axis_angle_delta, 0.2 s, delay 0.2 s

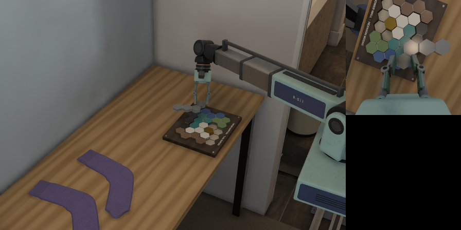R 664 -224 90, -17 42 -89, 93 37 0, 37. Base. Camera 41 1274 1194, 37 -72 -59, -89 -46 0

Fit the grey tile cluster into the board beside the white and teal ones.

position: -2.7 1.8 -0.1; rotation: 0.02 0.01 1.00 21.2; gripper: 2.6
